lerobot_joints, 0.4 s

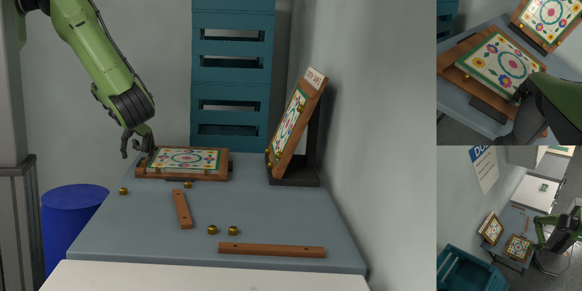R joints -32 33 132 -114 115, 204 -351 873, -3 9 -100, -20 -98 -8, 39, tips 15 8 124, 15 82 125, 6 43 74, -10 40 66. Torso joints 791. Base. Camera -1105 -426 1283, 95 -12 -27, -12 -99 3
{"j1.pos": -31.5, "j2.pos": 33.0, "j3.pos": 132.0, "j4.pos": -113.6, "j5.pos": 115.3, "grip.pos": 41, "thumb_x.pos": 15.3, "thumb_y.pos": 8.3, "thumb_z.pos": 124.2, "index_x.pos": 15.3, "index_y.pos": 82.0, "index_z.pos": 125.5, "middle_x.pos": 6.2, "middle_y.pos": 43.5, "middle_z.pos": 73.9, "ring_x.pos": -9.7, "ring_y.pos": 40.4, "ring_z.pos": 66.1, "t1.pos": 791.3, "forward.pos": 0.0, "left.pos": 0.0, "turn_left.pos": 0.0}

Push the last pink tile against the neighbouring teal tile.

{"j1.pos": -32.6, "j2.pos": 33.1, "j3.pos": 135.4, "j4.pos": -113.9, "j5.pos": 115.5, "grip.pos": 44, "thumb_x.pos": 14.7, "thumb_y.pos": 7.8, "thumb_z.pos": 124.2, "index_x.pos": 15.3, "index_y.pos": 87.7, "index_z.pos": 125.5, "middle_x.pos": 6.2, "middle_y.pos": 43.8, "middle_z.pos": 73.3, "ring_x.pos": -9.6, "ring_y.pos": 40.1, "ring_z.pos": 65.6, "t1.pos": 791.4, "forward.pos": 0.0, "left.pos": 0.0, "turn_left.pos": 0.0}
